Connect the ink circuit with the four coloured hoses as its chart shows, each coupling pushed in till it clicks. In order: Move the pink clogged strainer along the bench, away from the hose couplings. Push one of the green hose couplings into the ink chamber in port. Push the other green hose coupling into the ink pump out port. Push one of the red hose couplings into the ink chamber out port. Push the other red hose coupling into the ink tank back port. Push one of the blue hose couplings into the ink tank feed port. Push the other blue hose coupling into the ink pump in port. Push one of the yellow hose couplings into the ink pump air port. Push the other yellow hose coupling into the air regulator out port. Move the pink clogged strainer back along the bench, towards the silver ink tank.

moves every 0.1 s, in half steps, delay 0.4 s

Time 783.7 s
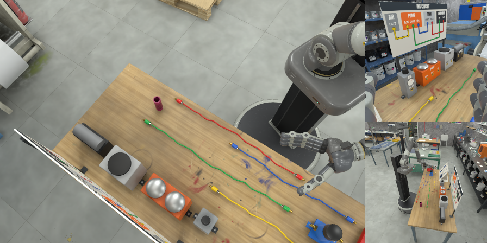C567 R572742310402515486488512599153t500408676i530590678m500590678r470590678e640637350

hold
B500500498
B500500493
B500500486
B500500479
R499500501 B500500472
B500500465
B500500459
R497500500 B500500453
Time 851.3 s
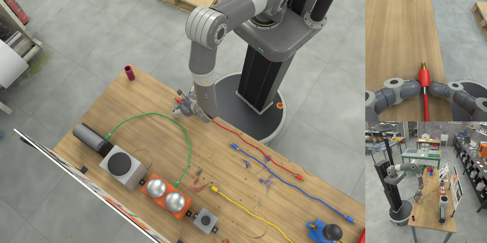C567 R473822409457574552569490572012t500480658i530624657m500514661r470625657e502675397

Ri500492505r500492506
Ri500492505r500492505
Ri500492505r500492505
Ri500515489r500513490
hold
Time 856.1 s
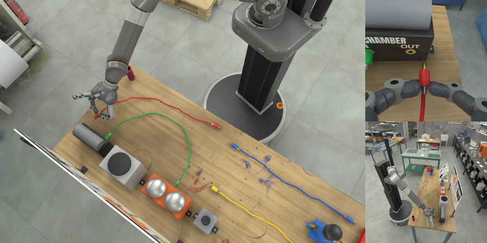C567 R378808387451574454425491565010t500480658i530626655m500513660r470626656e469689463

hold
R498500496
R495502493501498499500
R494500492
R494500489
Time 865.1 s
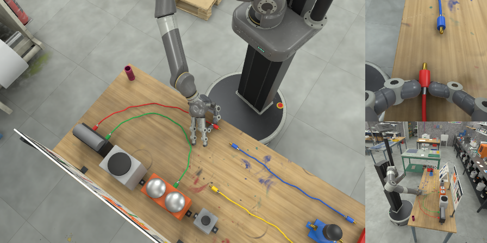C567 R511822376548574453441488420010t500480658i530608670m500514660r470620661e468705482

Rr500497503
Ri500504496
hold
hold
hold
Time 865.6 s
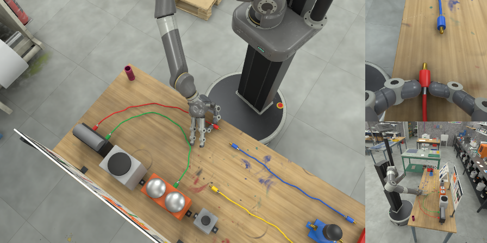C567 R511822376549574454441489420010t500481658i530623659m500514660r470627655e468705481

R491488498500506500500
R480470495503512500500
R460464493503520500500
R442468490506528500500
R430474485506534500500
R426480483504536498500
R423484484504536498500
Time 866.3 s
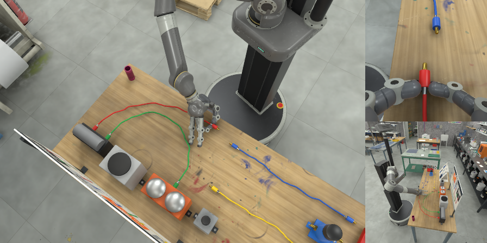C567 R509819376547574452437490423010t500480658i530624658m500514660r470626656e468701482

R420486484506536500500
R417488481504536501500
R411490481501538501500
R409490481500536503500
R407490480500536506500
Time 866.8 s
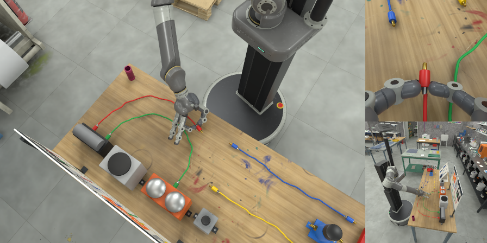C567 R490812372531577444416494446010t500480658i530624658m500514660r470626656e470691482

R411492478499536510500
R421496479498536511500
R428500480498536514500
R435502482498536514500
R441502481499534513500
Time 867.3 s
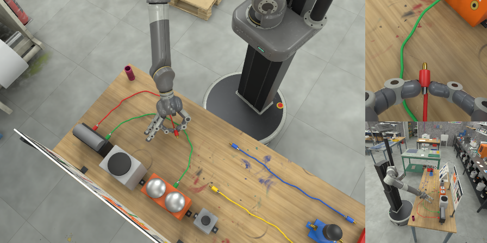C567 R464809366510578438403494478010t500480658i530624658m500514660r470626656e471684476

R445504483499534513500e518468403
R448504482501536514500e524470394
R452504481502536513500e527480397
R454504485502536513500
R454504485502536510500
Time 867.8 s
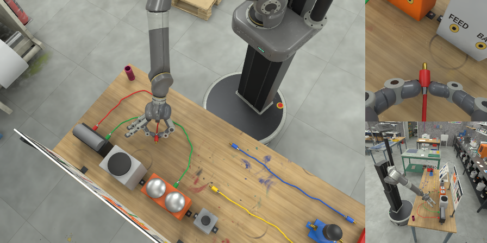C567 R444809361481577439402484511010t500480658i530624658m500514660r470626656e473677460

R457506482502536507500
R461506480502534507500
R469504477502524504500
R475502477502516504500
R485502486
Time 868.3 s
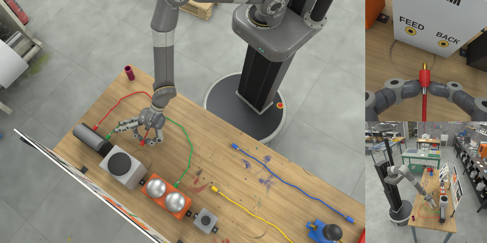C567 R429810356455573449413476543010t500480658i530624658m500514660r470626656e479673435

R498500496501502501500
R503500500
hold
hold
hold
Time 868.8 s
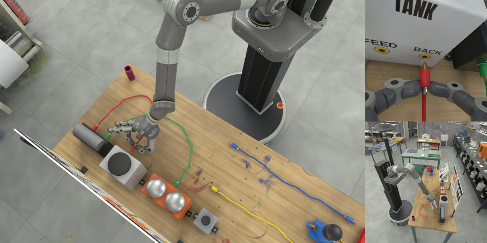C567 R421811351443572460424473559010t500480658i530624658m500514660r470626656e484675420

R497500500501500499500
R494500497503498497500
R493500490
R491500489
R492500488
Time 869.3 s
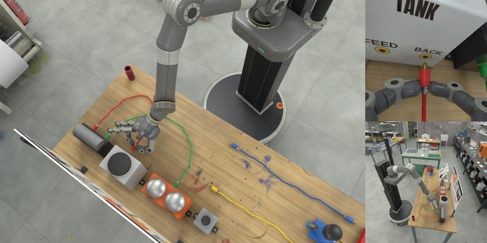C567 R421811351443572460424472559010t500480658i530624658m500514660r470626656e485675419

R492500488
R493500490
R494500492
R495498493
hold
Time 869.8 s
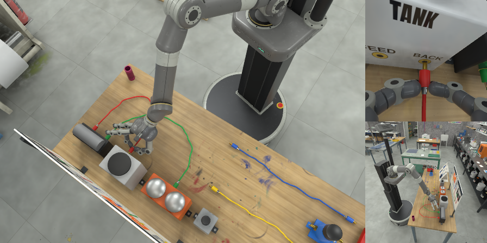C567 R419811348444573460423473558010t500480658i530624658m500514660r470626656e486676418

hold
R493500490
R489500485
R486498482
R486498482
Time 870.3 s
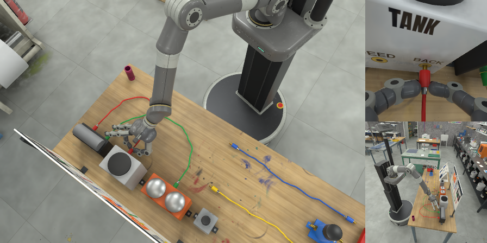C567 R418812347444573461423473558010t500480658i530624658m500514660r470626656e486676417

R484498479
R483498477
hold
R488498484
hold
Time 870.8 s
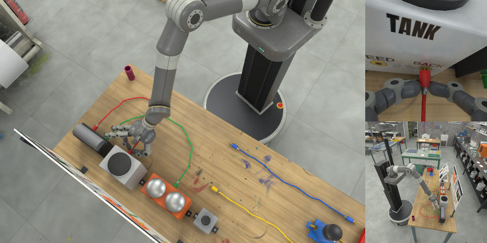C567 R417812346445573461423473558010t500480658i530624658m500514660r470626656e486677415

hold
R494498492t500510495i500502498m500483491r500501499
R499498499t500499500i500501500m500499500r500501500
R500498500t500498500m500501500
R503496500t500497500m500503500
R514486505497502500500t500496500i500499501m500504500r500501499
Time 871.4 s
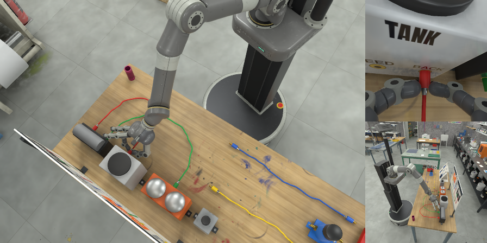C567 R417812345445573461423473558010t500480658i530624658m500514660r470626656e487678414

R529478513492506500500t500493500m500510500
R550480519483512501500t500495500i500501500r500501499
R567488518475516501500
R578494512473520503500r500501499
R582500508472522504500
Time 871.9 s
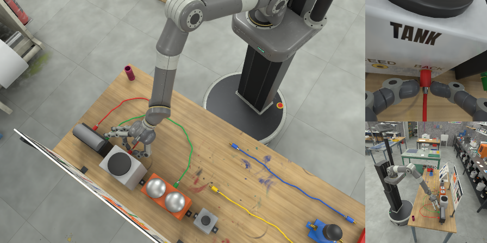C567 R418811345444573460423473558014t500478658i530624657m500516660r470625657e486676416

R584504506473524505500
R582506508475526507500
R585506505478528507500
R586506503480530507500i500502498
R586506500483534506500
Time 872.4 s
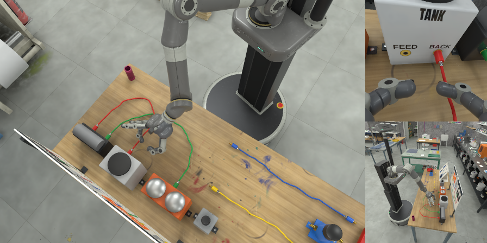C567 R434807350437564456433485573029t500473658i530623658m500525660r470624658e483675424

R585506499487536505500e520560437
R586506498492536503500
R585504496496536502500
R583502495497538500500
R583502495500538497500
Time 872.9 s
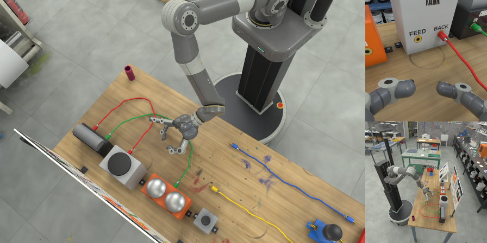C567 R459807352422551464458500591030t500473658i530623659m500525661r470623658e483686415

R582502494503538494500i500503497e557514438
R580502492502538491500
R578502492504536490500
R579500491505536488500e553504457
R580500492504536487500e547508464
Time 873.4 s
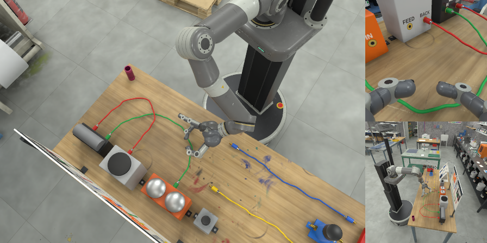C567 R482808352414550490491505599030t500473658i530623659m500525660r470623658e495695396

R580500492502536486500e545504468
R580500492502534486500e541504473
R580500489502534483500e539506476
R579502491502534483500e532510480
R579500491499532483500
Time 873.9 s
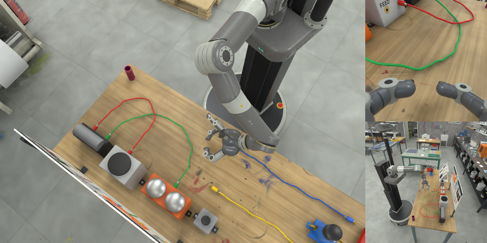C567 R504808350421558519525501597030t500473658i530622659m500525660r470623658e509696384

R576500491498532485500
R569500493498530485500
R555500493498522487500
R537500496500516492500e501510499
R520500499500510494500e499510499
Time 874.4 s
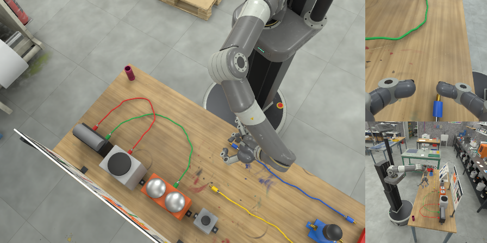C567 R526809349440568542553494584030t500473658i530622659m500525660r470623658e519698378

hold
hold
hold
R492516506
R486532512
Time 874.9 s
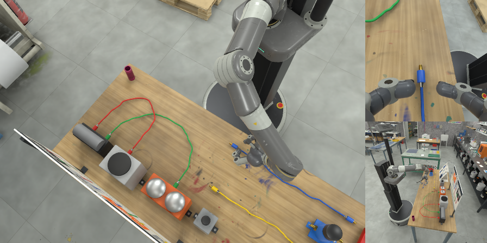C567 R540809348456574552568489573030t500473658i530622659m500525660r470623658e523699376

R485542516
R488544513e486534503
R493538507
R496528502
R499520501
